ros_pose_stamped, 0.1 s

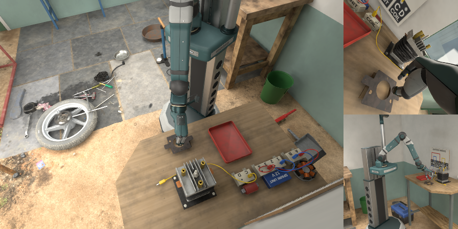R 494 347 890, 20 -7 -98, 61 79 7, 13, tips 15 27 124, 16 66 125, 6 44 74. Base. Camera 760 624 1631, -38 -43 -82, -71 71 -5
pose: {position: {x: 0.4938, y: 0.3469, z: 0.8898}, orientation: {x: 0.327, y: 0.939, z: -0.002, w: 0.106}}
gripper: {position: 0.0127}
thumb: {thumb_x: 0.0149, thumb_y: 0.0271, thumb_z: 0.1239}
index: {index_x: 0.0155, index_y: 0.0661, index_z: 0.1252}
middle: {middle_x: 0.0063, middle_y: 0.0436, middle_z: 0.0740}
base: {forward: 0.0000, left: 0.0000, turn_left: 0.000}

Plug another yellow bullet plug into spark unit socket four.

pose: {position: {x: 0.5504, y: 0.3394, z: 0.8787}, orientation: {x: 0.323, y: 0.938, z: -0.028, w: 0.121}}
gripper: {position: 0.0126}
thumb: {thumb_x: 0.0150, thumb_y: 0.0269, thumb_z: 0.1240}
index: {index_x: 0.0154, index_y: 0.0663, index_z: 0.1252}
middle: {middle_x: 0.0062, middle_y: 0.0437, middle_z: 0.0734}
